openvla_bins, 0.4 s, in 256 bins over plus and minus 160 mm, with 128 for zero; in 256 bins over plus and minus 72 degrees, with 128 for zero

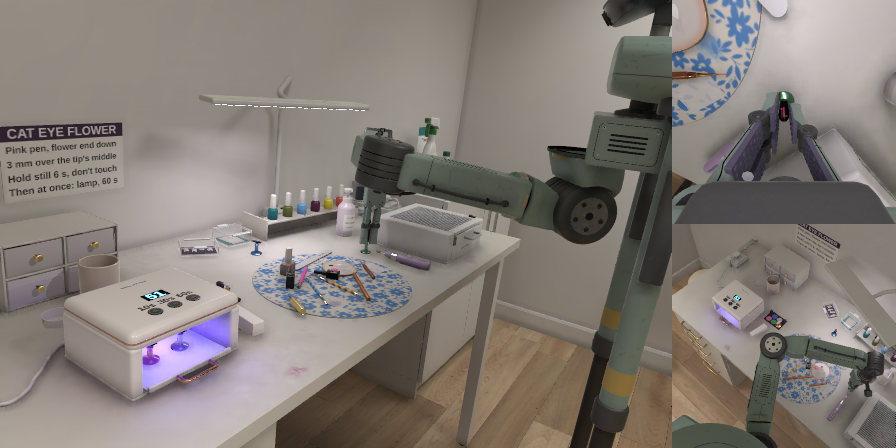R 82 32 1390, -9 96 27, -21 -29 93, 11. Base. Camera 458, 9 -96 -28

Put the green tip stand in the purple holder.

129 115 116 128 128 128 19 128 128 128
